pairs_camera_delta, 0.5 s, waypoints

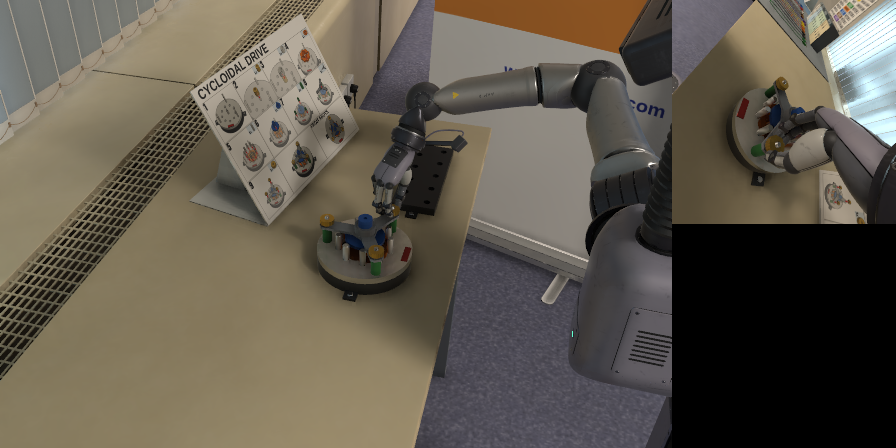R 105 -31 1368, 0 79 61, -66 46 -59, 18, tips 13 24 105, 20 55 105, 5 54 105, -8 36 47. Base. Camera 903, 0 -79 -61

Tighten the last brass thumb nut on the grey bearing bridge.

position x=+0 y=+0 z=-1 rotation rx=+0.3 ry=-25.0 rz=-19.5 grip=+8 thumb thumb_x=+0 thumb_y=-5 thumb_z=+0 index index_x=+0 index_y=+5 index_z=+1 middle middle_x=+0 middle_y=+5 middle_z=+0 ring ring_x=+0 ring_y=+0 ring_z=+0 | base forward=+0 left=+0 turn_left=-0.1
